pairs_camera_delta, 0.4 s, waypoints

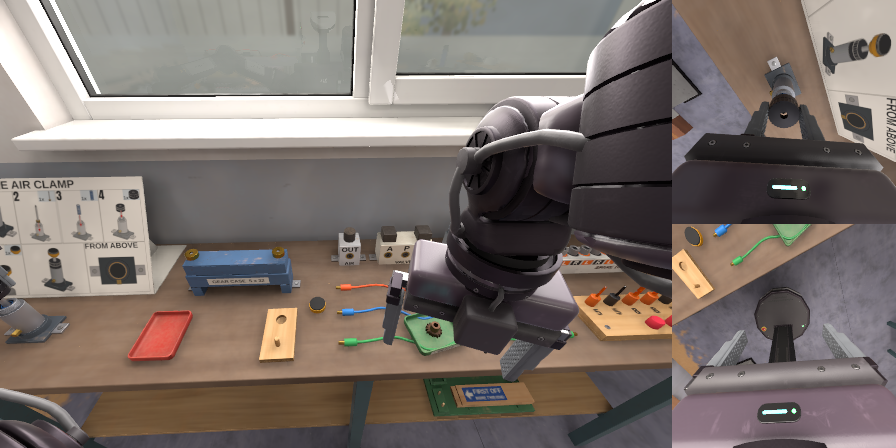R 118 131 271, 0 80 60, 95 19 -25, 110. L -683 129 502, 0 80 60, 46 -53 71, 42. Base. Camera 549, 0 -80 -60

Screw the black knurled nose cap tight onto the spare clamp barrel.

R: position x=+0 y=+0 z=+0 rotation rx=+0.1 ry=+0.0 rz=+0.0 | L: position x=+0 y=+23 z=+18 rotation rx=+0.1 ry=+0.0 rz=+0.0 grip=-10 | base forward=+0 left=+0 turn_left=+0.0
